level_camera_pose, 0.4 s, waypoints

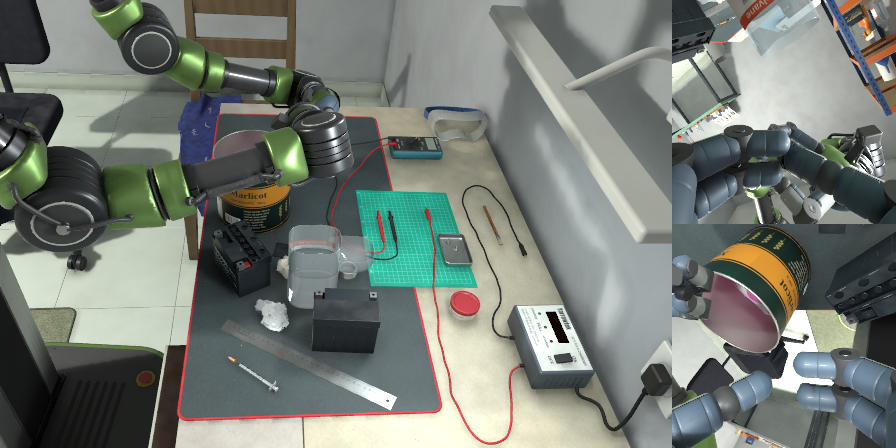R -67 609 831, -43 79 44, -15 42 -89, 14, tips 0 -16 129, 12 14 131, -12 15 131. L -8 627 891, -16 13 -98, 77 -60 -21, 0, tips 0 9 130, 12 -5 129, -12 -8 131. Base. Camera 862, 5 67 74, 100 -7 0
R483652458457579544485542411014t500500500i500500500m500500500 L498657473484513402577440479000t500500500i500500500m500500500 B500500500

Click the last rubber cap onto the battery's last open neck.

R491649462465547581459570442015 L498656474486509401578440483000t500497498m500505497
